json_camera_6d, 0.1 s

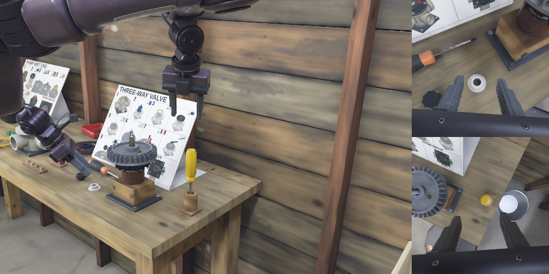R -50 -63 981, -3 80 60, 98 13 -13, 56. L -375 99 1193, 58 69 44, 30 32 -90, 47. Base. Camera 1373, 3 -94 -33
{"right": {"position": [-0.050, -0.063, 0.981], "rotation": [0.186, -0.589, 0.787, 0.982, 0.134, -0.132], "gripper": 0.056}, "left": {"position": [-0.375, 0.099, 1.193], "rotation": [0.755, -0.655, 0.022, 0.301, 0.317, -0.899], "gripper": 0.047}, "base": [0.000, 0.000, 0.000]}

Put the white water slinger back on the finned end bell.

{"right": {"position": [-0.056, -0.088, 0.952], "rotation": [0.208, -0.720, 0.662, 0.978, 0.174, -0.117], "gripper": 0.056}, "left": {"position": [-0.375, 0.100, 1.193], "rotation": [0.754, -0.656, 0.026, 0.306, 0.316, -0.898], "gripper": 0.047}, "base": [0.000, 0.000, 0.000]}
